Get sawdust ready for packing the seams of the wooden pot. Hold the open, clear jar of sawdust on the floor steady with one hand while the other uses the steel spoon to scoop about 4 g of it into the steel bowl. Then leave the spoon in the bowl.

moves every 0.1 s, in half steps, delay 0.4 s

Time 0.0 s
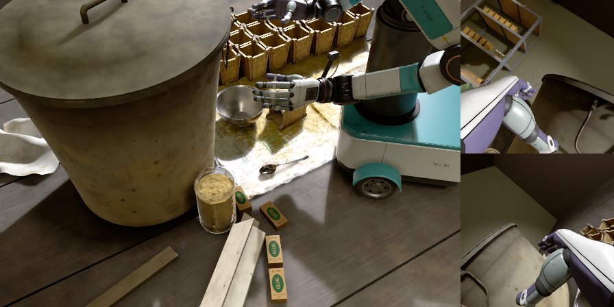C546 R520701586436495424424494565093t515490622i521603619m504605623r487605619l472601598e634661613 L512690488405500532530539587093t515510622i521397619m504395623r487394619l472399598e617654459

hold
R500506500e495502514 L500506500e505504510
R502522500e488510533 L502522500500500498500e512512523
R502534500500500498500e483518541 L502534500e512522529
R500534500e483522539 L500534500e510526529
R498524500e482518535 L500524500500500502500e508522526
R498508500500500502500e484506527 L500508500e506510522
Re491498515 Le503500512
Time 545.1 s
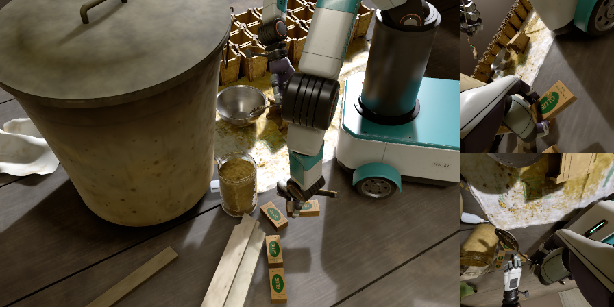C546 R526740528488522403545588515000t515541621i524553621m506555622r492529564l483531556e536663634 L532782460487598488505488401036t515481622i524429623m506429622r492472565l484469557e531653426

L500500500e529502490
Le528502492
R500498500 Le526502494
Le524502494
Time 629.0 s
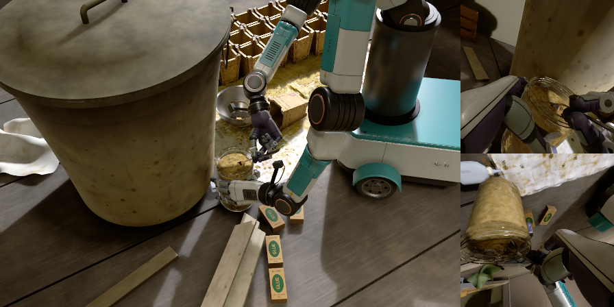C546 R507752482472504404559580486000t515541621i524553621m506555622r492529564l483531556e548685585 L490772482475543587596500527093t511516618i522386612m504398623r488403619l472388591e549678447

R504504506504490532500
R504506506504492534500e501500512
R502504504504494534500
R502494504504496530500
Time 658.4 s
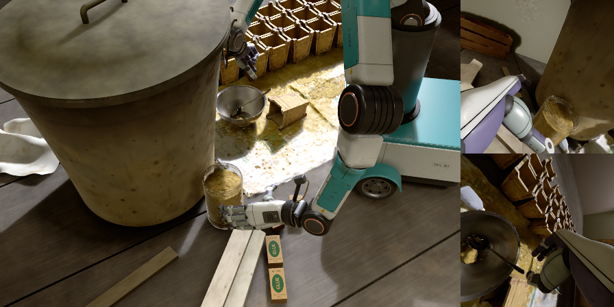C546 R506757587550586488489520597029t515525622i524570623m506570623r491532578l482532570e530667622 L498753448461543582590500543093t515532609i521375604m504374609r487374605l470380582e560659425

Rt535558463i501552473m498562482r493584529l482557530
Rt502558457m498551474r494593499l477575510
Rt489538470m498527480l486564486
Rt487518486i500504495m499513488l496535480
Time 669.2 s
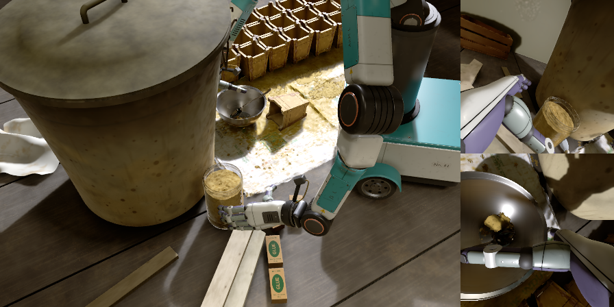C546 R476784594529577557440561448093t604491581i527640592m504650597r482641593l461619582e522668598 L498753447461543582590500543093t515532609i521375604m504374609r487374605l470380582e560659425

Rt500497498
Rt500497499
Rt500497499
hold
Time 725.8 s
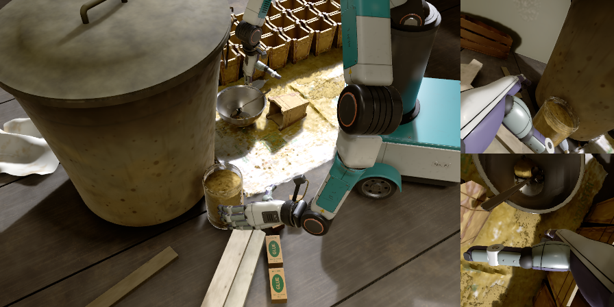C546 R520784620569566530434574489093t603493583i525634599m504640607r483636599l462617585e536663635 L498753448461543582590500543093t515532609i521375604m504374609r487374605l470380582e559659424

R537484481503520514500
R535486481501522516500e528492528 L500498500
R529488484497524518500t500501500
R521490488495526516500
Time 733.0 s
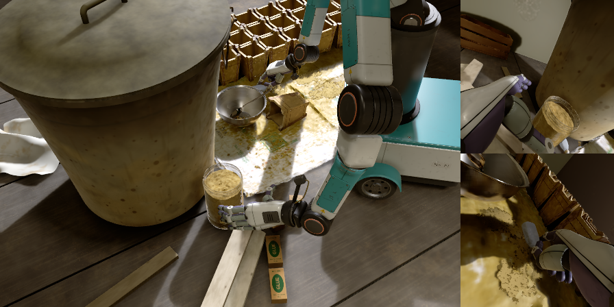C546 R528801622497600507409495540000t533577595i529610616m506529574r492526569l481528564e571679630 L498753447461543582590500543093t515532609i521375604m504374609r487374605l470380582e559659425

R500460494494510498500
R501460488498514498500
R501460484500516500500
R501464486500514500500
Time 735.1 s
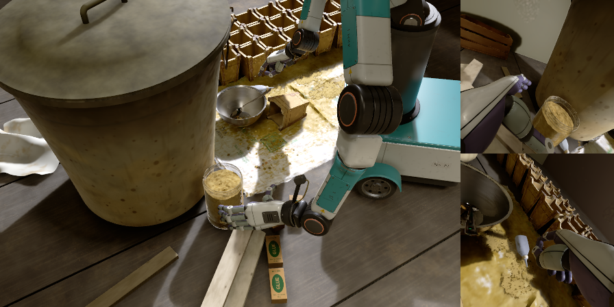C546 R529785616500600500417500556000t533578595i529610616m506529574r492526569l481528564e573670643 L498753447461543582590500543093t515532609i521375604m504374609r487374605l470380582e559659425

Rt500491508i499499500m500501506
Rt496466524i497497502m499509525r500501502
Rt491437529i495495503m500540545l501501501
Rt484426518i496495503m501562541r499503506l501503505
Rt486443504m501561522
Rm501534504
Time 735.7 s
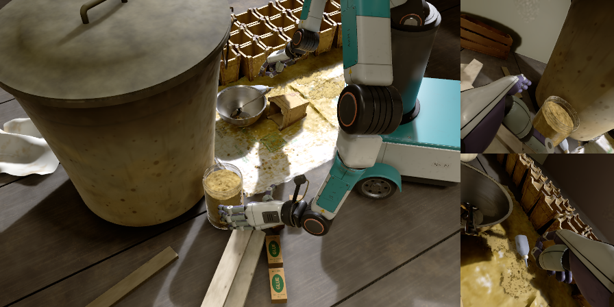C546 R529785616500600500417500556000t533573600i529609616m506529578r492526569l481528564e573670643 L498753447461543582590500543093t515532609i521375604m504374609r487374605l470380582e559659425

Rm500519498r500501502
Rr500501502l501501501
Rr500501502l501501501
Rr500501502l501501501
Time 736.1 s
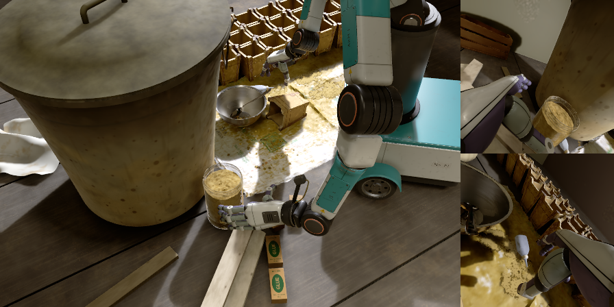C546 R529785616500600500417500556087t517496624i524604619m506593625r491529575l481531569e573670643 L498753447461543582590500543093t515532609i521375604m504374609r487374605l470380582e559659425

Rr500501501l501501501
hold
hold
hold
hold
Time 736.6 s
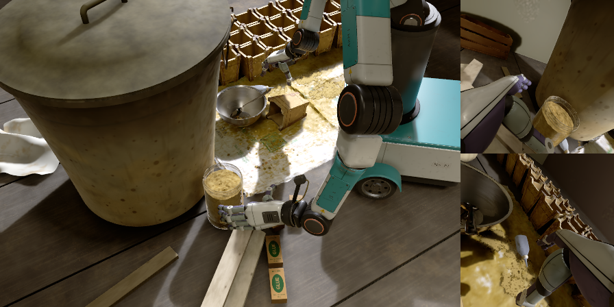C546 R529785616500600500417500556093t515490622i524604619m506605623r492531578l482532570e573670643 L498753447461543582590500543093t515532609i521375604m504374609r487374605l470380582e559659425

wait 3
R496500500498508502500t500501500i500499500m500498500
R492502501496516506500t500505500i500496501m500494500
R488502501495522508500t500508500i500493502m500491500
R486504501495526510500t500510500i500491503m500490501
R484504501493530511500t500511500m500490500
R484504501493532513500t500511500i500493502m500489500
R484504501493534513500t500511500i500492501m500489500
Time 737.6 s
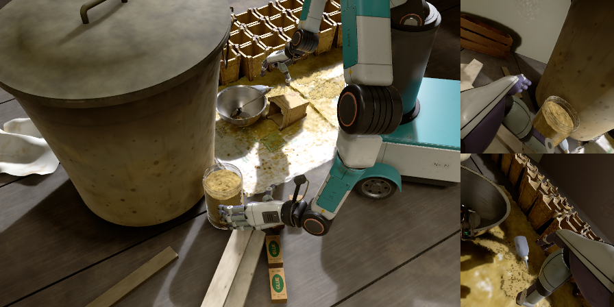C546 R528786616498600499421499561093t515491622i524602619m506603623r491531578l482532570e573671642 L498753447461543582590500543093t515532609i521375604m504374609r487374605l470380582e559659425

R484506501493532513500t499509500i500490501m500495500e494516478
R482504501493532513500i500494500m500495500
R482504499493532511500t499500500i500495500
R484504501493532511500t500498500
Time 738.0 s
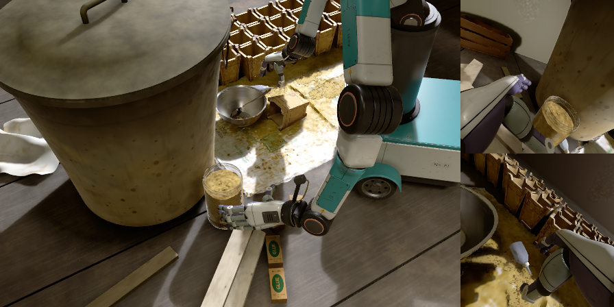C546 R524786617489599495437497577071t516505622i524593622m506590623r491531578l482532570e574674638 L498753447461543582590500543093t515532609i521375604m504374609r487374605l470380582e559659425

R484506499495532512500t500500499
R484504499495530512500i500498500m500498500e510520467
R484504499495528510500t501512499i499493500m500493499r500499497l501500498e516518467
R490508501494522506500t500502500i499500500m501500500r499500500l501500500e510516469
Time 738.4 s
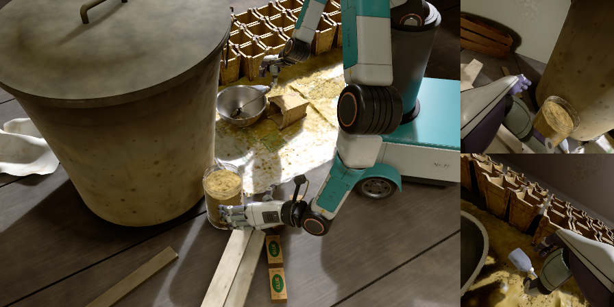C546 R520788617479597493458497591055t515513622i524583623m506582623r491531578l482532570e573677634 L498753447461543582590500543093t515532609i521375604m504374609r487374605l470380582e559659424

R492512501496514504500i500502500r500500501e504514474
R492516501m500504500r500500501e500512474
R494520498500502502500e496512474
R494518498e494510474
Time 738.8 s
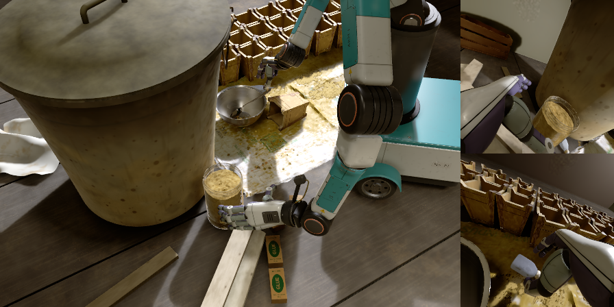C546 R516789617469595495480499598049t515515622i524579623m506579623r492531578l482532570e575681627 L498753447461543582590500543093t515532609i521375604m504374609r487374605l470380582e559659424

R494520498e496510474
R496518500e494510474
R498516498e494508476
R496508500
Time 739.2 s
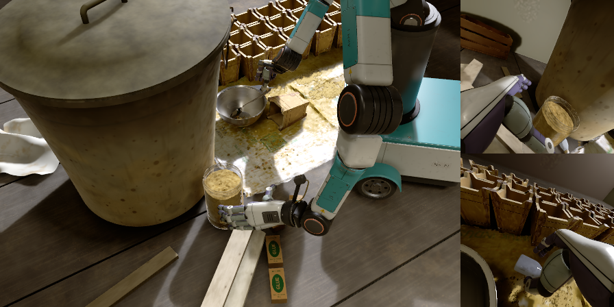C546 R514792617466594495487500599051t515515622i524581623m506581623r491531578l482532570e575684621 L498753447461543582590500543093t515532609i521375604m504374609r487374605l470380582e559659424

hold
R500500500
hold
hold
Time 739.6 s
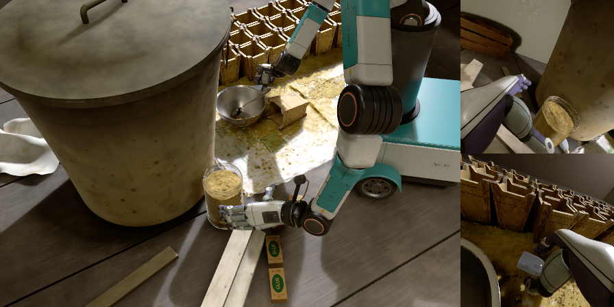C546 R513797616466594495487500599051t515515622i524581623m506581623r491531578l482532570e574686615 L498753447461543582590500543093t515532609i521375604m504374609r487374605l470380582e559659424

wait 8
R498504500i500499500m500499500
R496508500t500504500i500496500m500496500
R496506498t500507500i500492500m500492500
Rt500510500i500490500m500490500
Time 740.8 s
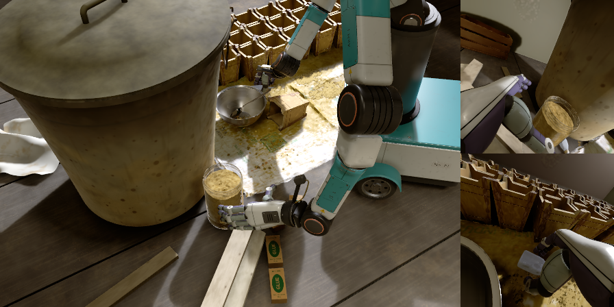C546 R513797616466594496487500599051t515515622i524581623m506581623r491531578l482532570e574686615 L498753447461543582590500543093t515532609i521375604m504374609r487374605l470380582e559659425

Rt500508500i500495500m500496500
Rt500501500i500496500m500496500
Rt501498499m500499499r500500499
Rt501502499i499495499m500497499r500499496l501500497
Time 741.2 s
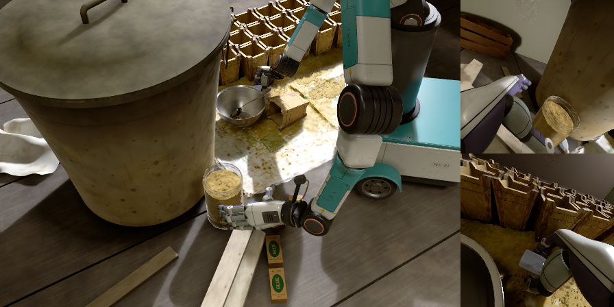C546 R513798616466594495487500599044t515518622i524577623m506577623r491531578l482532570e572687613 L498753447461543582590500543093t515532609i521375604m504374609r487374605l470380582e559659425

Rt501504498i499497499l502499496
Rt500509499i500495500m500495500r500499496
Rt500508499r500499496l502499496
Rr500499496l501499496
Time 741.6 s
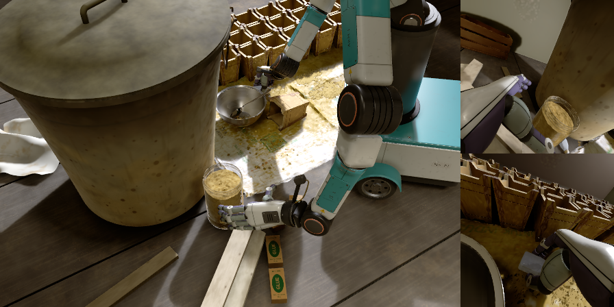C546 R513798616466594496487500599037t515520622i524571623m506572623r491531578l482532570e572687613 L498753447461543582590500543093t515532609i521375604m504374609r487374605l470380582e559659425

Rr500499496
Ri499496499r500499496l501500497
Rr500499496
hold
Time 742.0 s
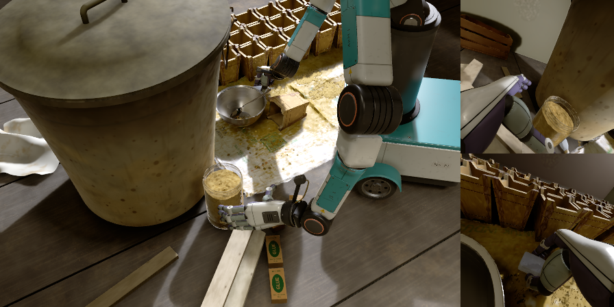C546 R513799616466594496487500599035t515520622i524570623m506570623r492530574l483531565e572687613 L498753447461543582590500543093t515532609i521375604m504374609r487374605l470380582e559659425

Rr500500497l500501499
hold
hold
Rr500500497
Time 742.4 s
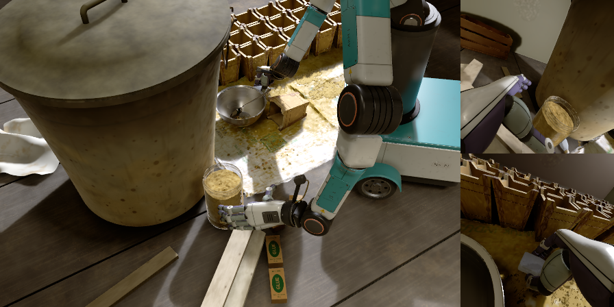C546 R513799616466594496487500599035t515520622i524570623m506570623r492529570l484530561e572687613 L498753447461543582590500543093t515532609i521375604m504374609r487374605l470380582e559659425

hold
hold
hold
hold
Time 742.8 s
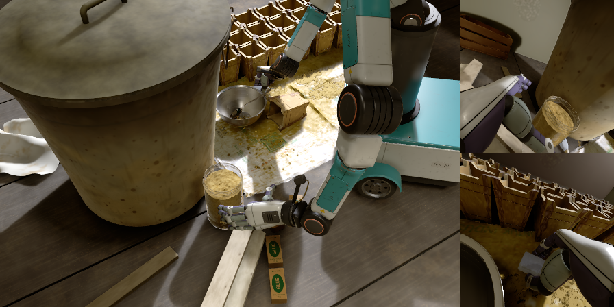C546 R513799616466594496487500599035t515520622i524570623m506570623r492529568l483531559e572687613 L498753447461543582590500543093t515532609i521375604m504374609r487374605l470380582e559659425

hold
hold
hold
hold
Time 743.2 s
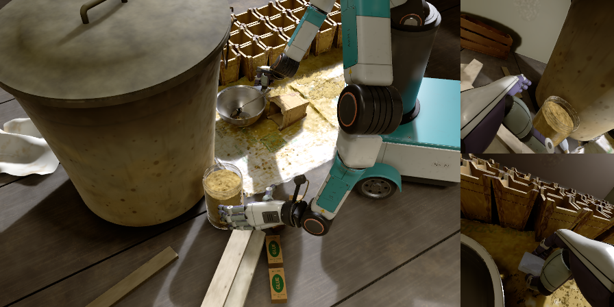C546 R513799616466594496487500599035t515520622i524570623m506570623r492529567l483531559e572687613 L498753447461543582590500543093t515532609i521375604m504374609r487374605l470380582e559659425

hold
hold
hold
hold
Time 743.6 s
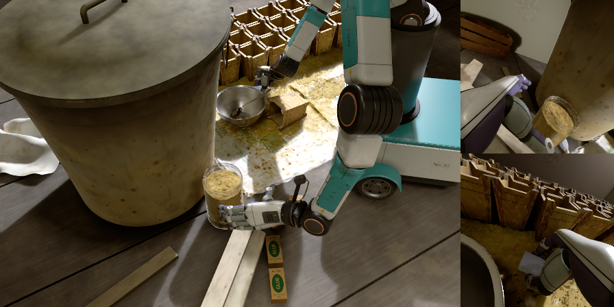C546 R513799616466594496487500599035t515520622i524570623m506570623r492529567l483531559e572687613 L498753447461543582590500543093t515532609i521375604m504374609r487374605l470380582e559659425

hold
hold
hold
hold
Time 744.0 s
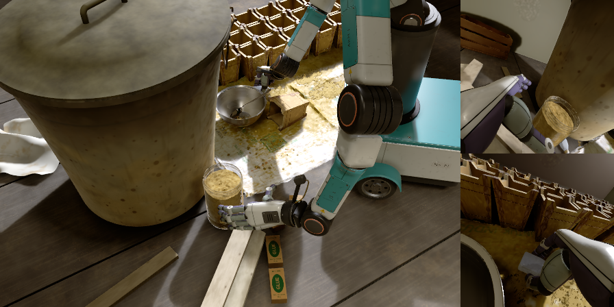C546 R513799616466594496487500599035t515520622i524570623m506570623r492529567l483531559e572687613 L498753447461543582590500543093t515532609i521375604m504374609r487374605l470380582e559659425

hold
hold
Rm500495498r500501498l501500500
hold
hold
